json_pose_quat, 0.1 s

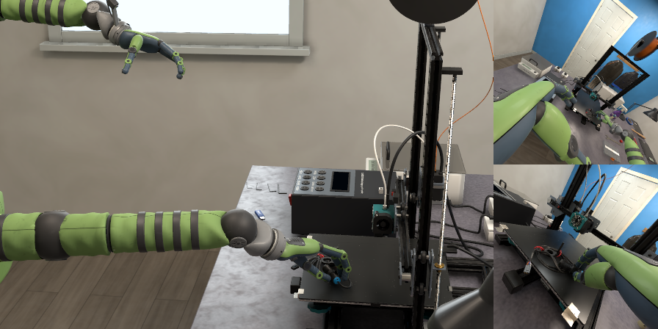R 979 -111 851, 28 17 -95, 85 41 32, 18, tips 21 78 136, 23 110 144, 6 110 144. L 551 254 1224, 35 -81 -48, -88 -46 14, 118, tips 15 27 141, 23 -110 144, 6 -110 144. Camera 1066 -1643 1732, -14 92 -36, 99 14 -1
{"right": {"position": [0.979, -0.111, 0.851], "rotation": [0.074, 0.522, 0.837, 0.145], "gripper": 0.018, "thumb": [0.021, 0.078, 0.136], "index": [0.023, 0.110, 0.144], "middle": [0.006, 0.110, 0.144]}, "left": {"position": [0.551, 0.254, 1.224], "rotation": [0.313, 0.754, -0.413, 0.405], "gripper": 0.118, "thumb": [0.015, 0.027, 0.141], "index": [0.023, -0.110, 0.144], "middle": [0.006, -0.110, 0.144]}}

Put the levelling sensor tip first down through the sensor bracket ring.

{"right": {"position": [0.978, -0.110, 0.847], "gripper": 0.020, "thumb": [0.021, 0.075, 0.137]}, "left": {"rotation": [0.312, 0.753, -0.413, 0.405]}}
